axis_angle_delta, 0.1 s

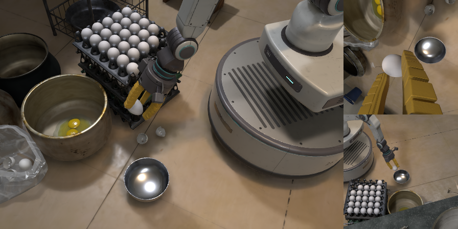R 584 -11 332, 47 -1 -88, -87 13 -47, 46. Camera 720 499 1012, -26 -54 -80, -93 36 6

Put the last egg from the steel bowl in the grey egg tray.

position: -1.0 -4.2 3.7; rotation: -0.79 -0.54 0.28 4.3; gripper: 4.2
